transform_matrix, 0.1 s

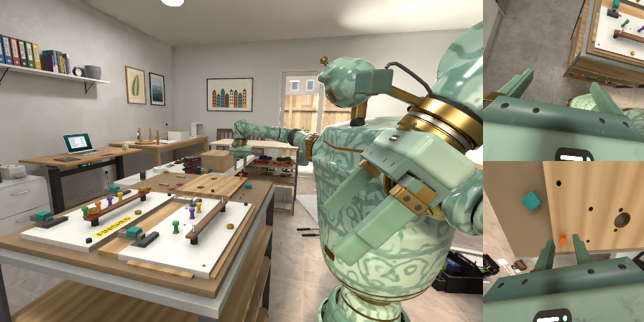R 366 -565 101, 1 0 -100, 97 -24 1, 35. L 369 372 254, 54 -22 -81, -38 -92 -1, 110. Base. Camera 520 610 376, -13 -97 -20, -99 13 2
right matrix: 0.237 0.972 0.006 0.366 0.972 -0.237 0.003 -0.565 0.004 0.005 -1.000 0.101; gripper: 0.035
left matrix: 0.747 -0.381 0.544 0.369 -0.313 -0.924 -0.218 0.372 0.586 -0.008 -0.810 0.254; gripper: 0.110
base: 0.000 0.000 0.000

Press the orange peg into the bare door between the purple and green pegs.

right matrix: 0.287 0.958 0.000 0.358 0.958 -0.287 -0.004 -0.577 -0.004 0.002 -1.000 0.100
left matrix: 0.748 -0.381 0.544 0.369 -0.313 -0.925 -0.217 0.372 0.585 -0.007 -0.811 0.254
